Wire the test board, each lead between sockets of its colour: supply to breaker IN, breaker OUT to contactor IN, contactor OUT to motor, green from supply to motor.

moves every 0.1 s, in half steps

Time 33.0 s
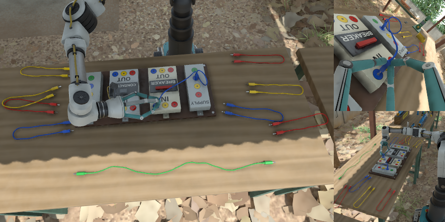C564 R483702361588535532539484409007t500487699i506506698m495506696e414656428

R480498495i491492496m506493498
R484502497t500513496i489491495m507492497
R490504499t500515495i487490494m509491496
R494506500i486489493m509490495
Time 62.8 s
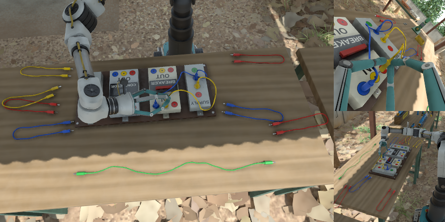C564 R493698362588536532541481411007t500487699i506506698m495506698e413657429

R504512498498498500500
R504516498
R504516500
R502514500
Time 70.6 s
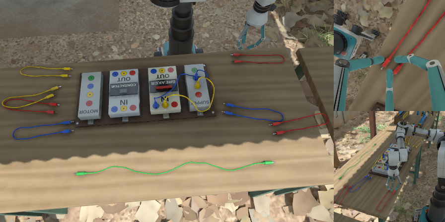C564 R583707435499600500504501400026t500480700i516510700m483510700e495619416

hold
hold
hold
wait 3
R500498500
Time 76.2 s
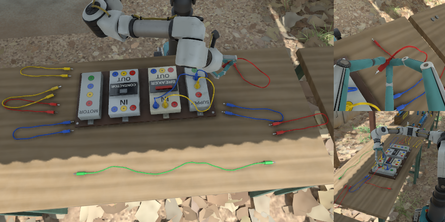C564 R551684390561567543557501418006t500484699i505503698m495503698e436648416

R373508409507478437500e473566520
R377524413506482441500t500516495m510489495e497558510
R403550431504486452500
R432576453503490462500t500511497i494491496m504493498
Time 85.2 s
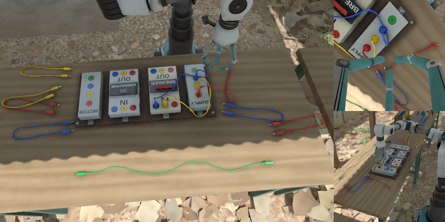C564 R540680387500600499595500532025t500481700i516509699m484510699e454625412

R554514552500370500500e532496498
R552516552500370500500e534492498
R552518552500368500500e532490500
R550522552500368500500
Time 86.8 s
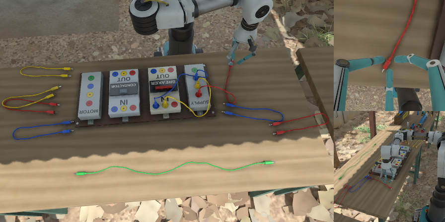C564 R568708414499600500407499537025t500481700i516509699m484510699e477640411

hold
R502502504
hold
hold
R499512512500480500500
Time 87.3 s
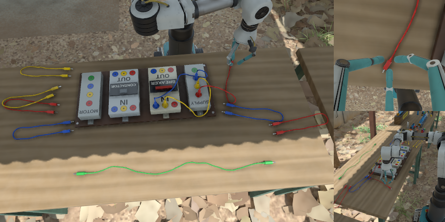C564 R568709414500600500407500536025t500481700i516509699m484510699e477641411

R497528520500458498500
R496542528500442498500
R496550528498440498500
R496548522498454500500
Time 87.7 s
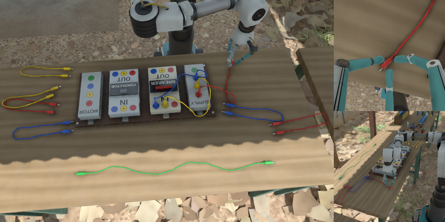C564 R568713417500600500401500517025t500481700i516509699m484510699e476644411

R497544514
R501536508
R500532504t500503500i498499500m502499500
R500522502t500505500i497498500m504498500
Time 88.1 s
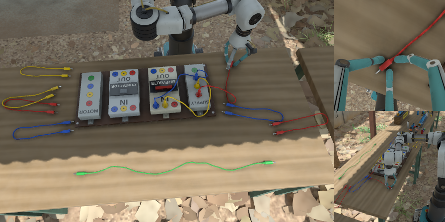C564 R567720419500600500400500501024t500482699i516509699m484510699e476647411

Rt500505500i501500500
Rt500505500m503497500
Rt500505500m503497501
R498514502t500505500
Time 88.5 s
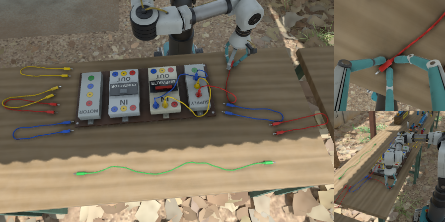C564 R568720419501600499400501501020t500485700i516509699m487508699e476648411

Rt500505500m503497501
Rt500501500m504497500
hold
Ri501500501m504497500
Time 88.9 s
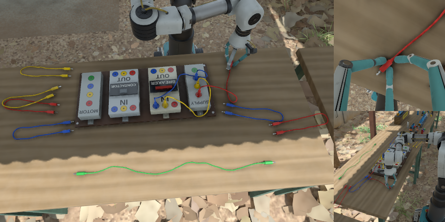C564 R568720419501600500400501501017t500486700i516510699m490506699e476648411

R498514502500500502500t500503499i498499500m502498499
Rt500509497i491495497m509494496
Rt500515495i484491494m516490493
Rt500516495i483490494m518489493
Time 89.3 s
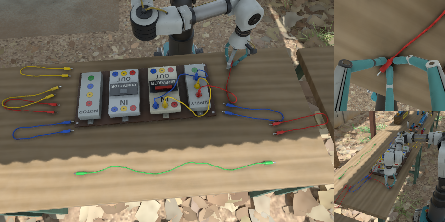C564 R568720419501600499400501501013t500487698i512508698m492506698e476648411

hold
Rm513489494
hold
hold
R498480500500500502500
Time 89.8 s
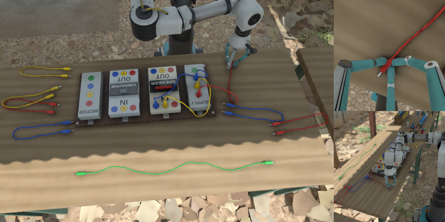C564 R568720419502600499400502501008t500488698i509507697m496507698e475648411

R496448498500504498500
R487412489503522492500
R474388478507546487500t500509497i495495498m506491496
R460388469513572483500e417460494
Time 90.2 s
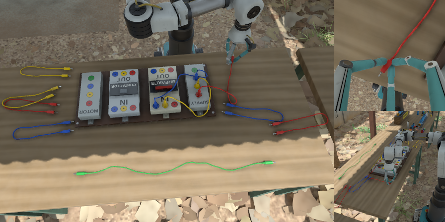C564 R566709417506600501401506514009t500488699i509507697m496507698e471644411

R453394461519590481500
R449406460522600478500m506491497
R447418458528604478500
R442432454533606480500
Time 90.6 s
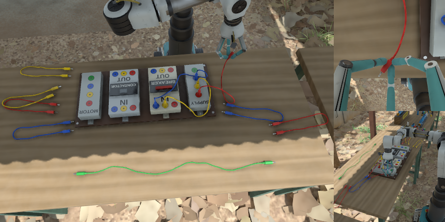C564 R558695411519598506422512561009t500488699i509507697m495507698e456640411

R440444452537608481500
R438456450543608483500e393512522
R438464450547606485500e394514528
R436472449551604486500
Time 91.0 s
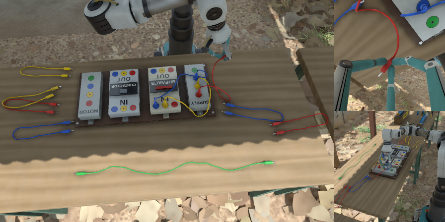C564 R550688404534593512468499595009t500488699i509507697m495507698e440642414

R436478449555602488500
R438486450559602490500
R438490448561600489500t500510497i494496498
R438494448566596493500e421520538
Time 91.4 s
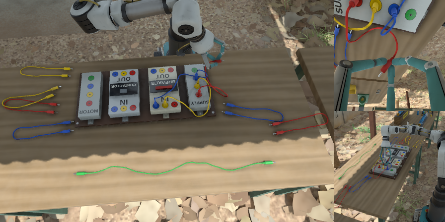C564 R541685396549586517519470593009t500488699i509507697m495507698e426645419

R438494448570594493500e427516537
R438496448574590495500e435514537
R438498448578588496500e441514536
R438498448580586498500
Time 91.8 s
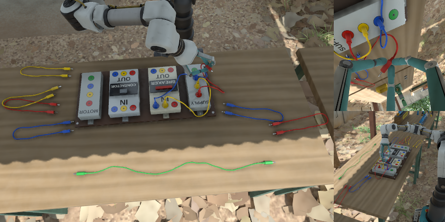C564 R532684388561576523555438556009t500488699i509507697m495507698e416647425

R436498449584582500500
R436498447586578500500
R434500447590574501500
R434500445592570503500e477504518
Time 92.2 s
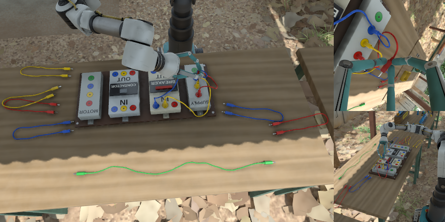C564 R522683381572564527566425498009t500488699i509507697m495507698e410649429

R432500443594568503500
R429502441597564505500
R427506439599560505500i493496498m505490497
R423518437599554507500
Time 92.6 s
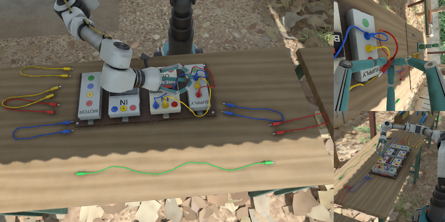C564 R512683371581550530557442441009t500488699i509507697m495507698e408650431

R425532437597548507500e527514484
R440556450587540506500e533522482
R459574467571530505500e535530483
R479580484546520505500e529536488
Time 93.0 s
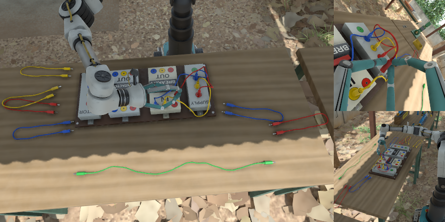C564 R503691364587537532542477412009t500488699i509507697m495507698e412652429

R492570495526510502500e525532490
R498548500
hold
Rt500511497i494494497m509491496
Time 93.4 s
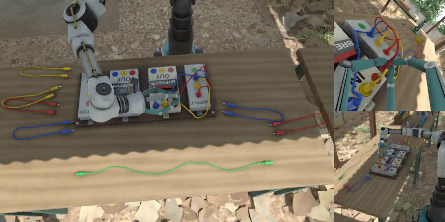C564 R502698363588535532540485409009t500488699i509507697m495507698e414656428

hold
hold
hold
R502474502498500502500
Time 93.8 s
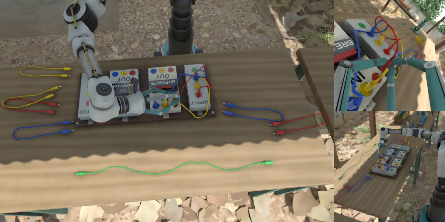C564 R502699363588535532540485409009t500488699i509507697m496507698e414656428

R504454496498500504500
R508442473493500515500
R516448447490500527500
R523462424485500541500
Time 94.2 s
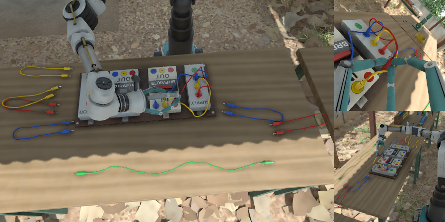C564 R503692358585543531541485410009t500487699i509507697m496507698e416652426

R526478414482500549500
R526488412480500556500t500513496i492494497m509490496e618422443
R528496414478500560500t500515495i490493496m511489495
R526504418476500562500t500516494i488492495m513488493
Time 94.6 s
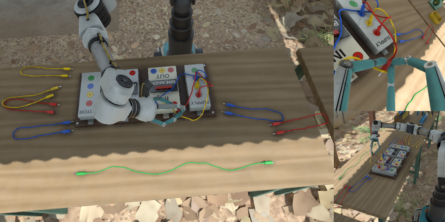C564 R505693344569568526545489411008t500488699i509506697m497507698e432641417

R526514422477500564500t500517494i487492495m514488493
R525528430477500564500
R526542438476500562500
R523560454476500560500
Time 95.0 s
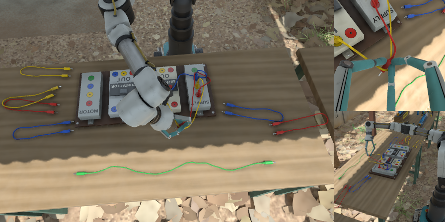C564 R507699333543588518548495413007t500487699i509506697m498506697e454634411

R518572471476500558500
R513586487480500552500e546518499
R510590497483500541500
R506586502488500527500
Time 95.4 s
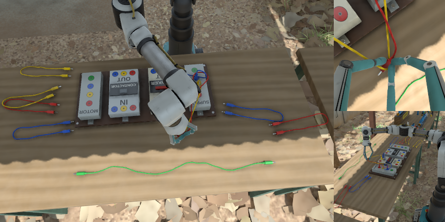C564 R507710329520597510549499413007t500487700i509505697m499506697e464635410

R504572502
R502550502496500506500
Rt500520493i487494495
Rm509490495
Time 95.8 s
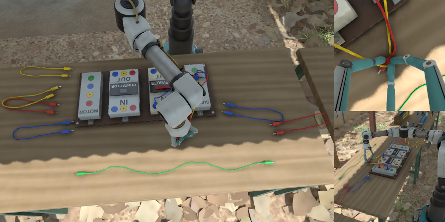C564 R507719329513599507549500413007t500484700i510503697m502504695e465638410

hold
hold
hold
R502510500500498498500t500521493m507491496
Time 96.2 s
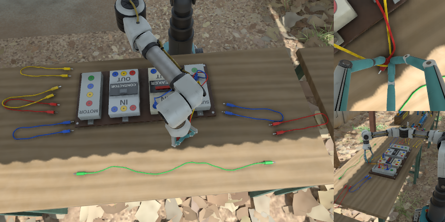C564 R507719329513599507549500413008t500484700i510502697m502504695e465638410

R502510500500498496500t500515495i491498497m501494499
R502486502t500505498i499503501m490501503
R502458506t500498499i505507502m482505505
R505438516t500498499i506507502m481507505
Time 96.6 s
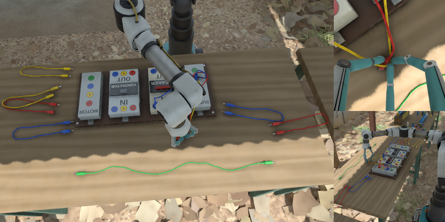C564 R507716329514599507550499413016t500481700i512507698m492506698e464638410

R506436526t500499499m481507504e460462501
R506450528m493503501
Rm499500500
R501486512502500500500m503499499
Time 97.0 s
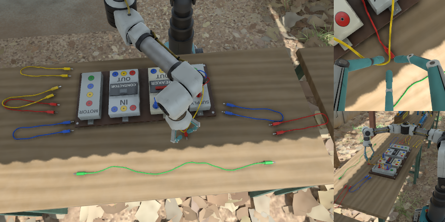C564 R508709332514599507550499413027t500481699i516509699m481510700e458632411

hold
Rm502500500
hold
R502498506498494500500
R505498510494468500500
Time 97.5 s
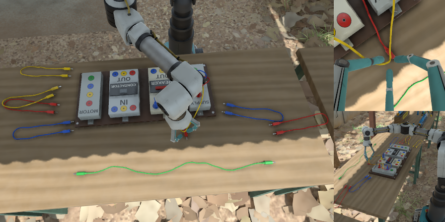C564 R508709332514599508550500413025t500481699i516509699m484510699e458632411

R505498518488436503500
R506498522484410503500
R506498522482396505500e486500501
R506496522482392505500e488496499
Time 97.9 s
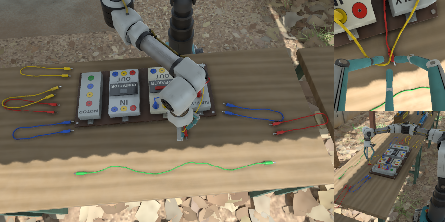C564 R508709334510599506579495439025t500481699i516509699m484510700e455632411

R505496520484390507500
R506496522487388509500
R506498522489392509500
R504500530491408509500
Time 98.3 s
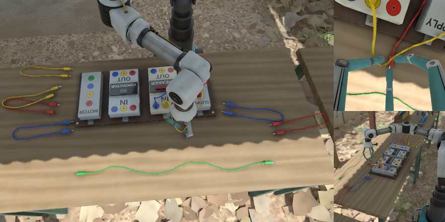C564 R508709336505600503599496485025t500481699i516509699m484510700e453632411

R505498536494430506500e480496501
R502498532496456504500
hold
hold
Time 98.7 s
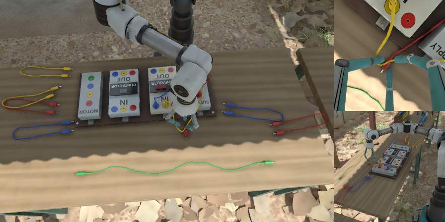C564 R509709341501600500597500523025t500481699i516509699m484510700e449631412

hold
hold
hold
R510512493
R519526485
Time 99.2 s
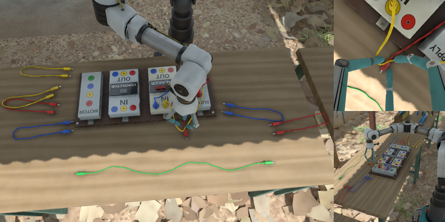C564 R508709341501600500597499524025t500481699i516509699m484510700e449631412

R525542480500502502500
R525548480
R517548487
R510540493
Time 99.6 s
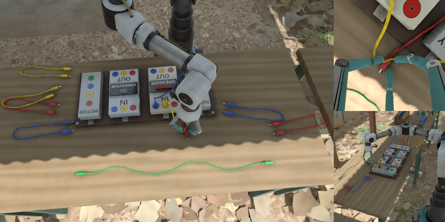C564 R512716338500600501597500523025t500481699i516509699m484510700e456635411

R504536500
R502530502
R502522502m500499500
Rt500502500i499500501m502498500
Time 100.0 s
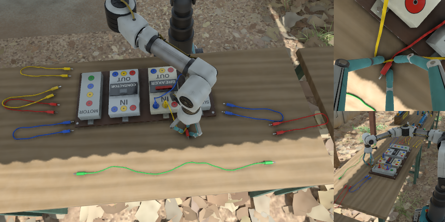C564 R512720337500600500597500523025t500481699i516508698m484510700e457637411

Rt500504501i498500502m504497500
Ri502503502m500499500
Rt500505500
Rt500507499
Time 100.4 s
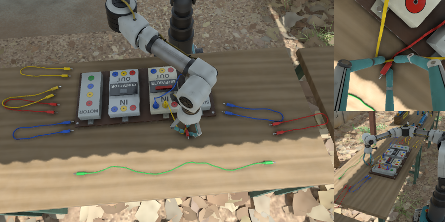C564 R512720337500600500597500523023t500483700i516509698m484510700e457638411

Rt500507499i503502502
hold
Rt500507498i496498500m507495498
Rt500512495i489494497m514490494
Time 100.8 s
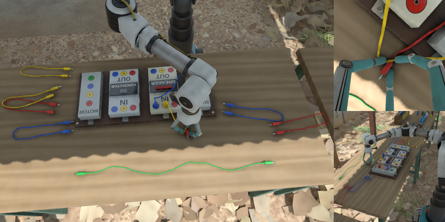C564 R512720337500600500597500523022t500485700i517510698m484510700e458638411

Rt500517494i483490495m520487492
R502514502t500516494
hold
hold
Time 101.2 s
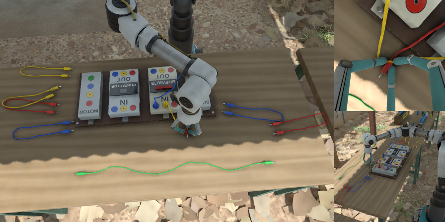C564 R512720337500600500597500523014t500486699i513509696m494509697e458638411

hold
hold
hold
hold
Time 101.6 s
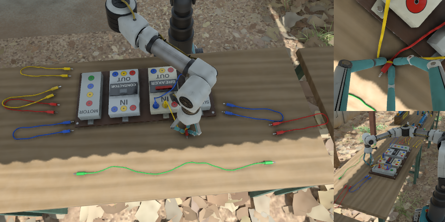C564 R512720337500600500597500523013t500486699i512509696m494509697e458638411

hold
Rm509489495
Rt500511497i498493500m501493499
Rt500508498i502495501m497495500
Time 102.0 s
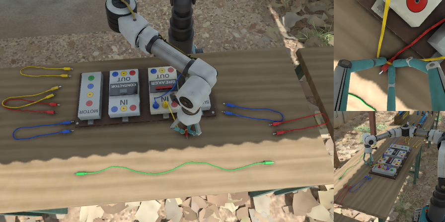C564 R512720337500600500597500523010t500486699i508510695m497508696e458638411

R502504504
R502474506e500482498
R502438506502504496500
R498402506503520486500t500509498i500495500m499495500
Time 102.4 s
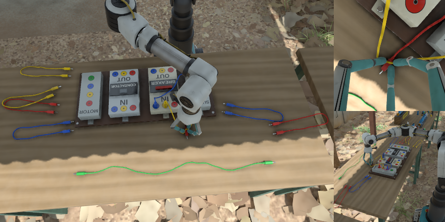C564 R512718337500600501597500523012t500487699i511511697m494505697e457636411

R493380509506538471500t500508498i497494499m502497499
R489384509513556457500t500507498i492493498m504498499
R485394511518568449500t500508498i490493497m505497498e407478519
R483408515526574444500t500508498i488493496m507495498e401490523
